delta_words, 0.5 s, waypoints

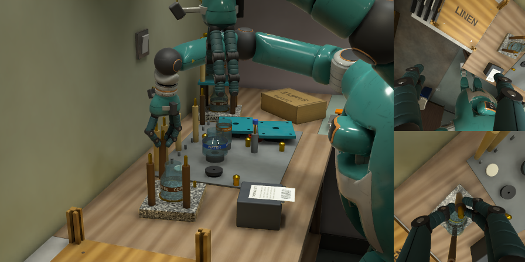R -101 540 1396, -10 99 12, 79 0 61, 10, tips 0 -14 145, 12 13 146, -12 12 146. L 35 235 919, 0 100 0, -16 0 99, 126, tips 0 75 145, 12 -74 147, -12 -74 147. Base. Camera 703, 0 34 94, 100 1 0

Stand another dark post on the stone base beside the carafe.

R down 9 tipaway 0 close 10t500518491i500484493m500485493 L right 0 B500500500
